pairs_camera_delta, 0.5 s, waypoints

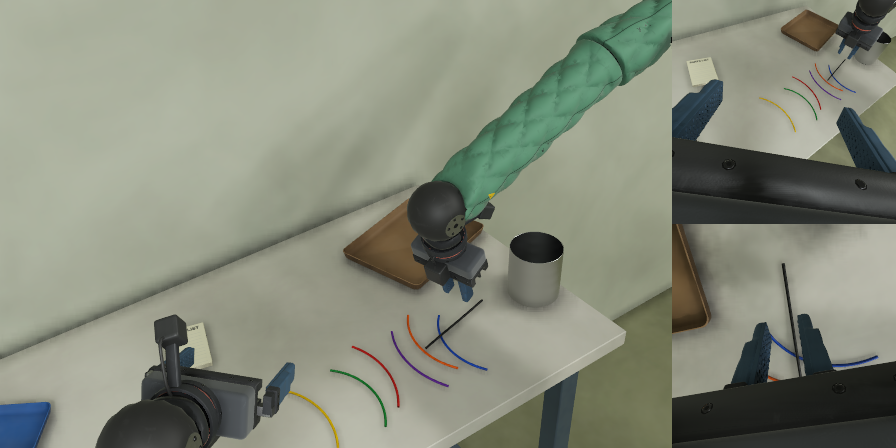R 203 109 1223, 27 61 74, 75 35 -56, 27. L -113 161 826, 23 -17 96, 97 11 -21, 110. Camera 884, -9 -81 -58

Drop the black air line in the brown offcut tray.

R: position x=-1 y=+9 z=-1 rotation rx=-1.5 ry=+2.9 rz=+1.3 | L: position x=+1 y=+0 z=+0 rotation rx=+0.1 ry=+0.0 rz=+0.0
